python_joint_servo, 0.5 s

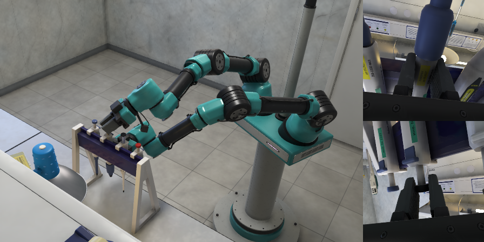R joints -25 68 42 -68 44 66, 939 28 339, 80 -15 -58, 19 98 1, 18. L joints -13 73 64 -141 63 136, 935 29 201, 92 38 1, -38 92 0, 24. Camera 1315 1055 1118, -46 -68 -57, -84 53 4
right.servo_j([-0.432, 1.183, 0.732, -1.184, 0.768, 1.157])
right.gripper.move(0.018)
left.servo_j([-0.227, 1.270, 1.124, -2.465, 1.098, 2.368])
left.gripper.move(0.024)

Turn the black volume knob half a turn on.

right.servo_j([-0.395, 1.091, 0.856, -0.896, 0.475, 0.696])
right.gripper.move(0.000)
left.servo_j([-0.228, 1.269, 1.124, -2.460, 1.095, 2.369])
left.gripper.move(0.000)
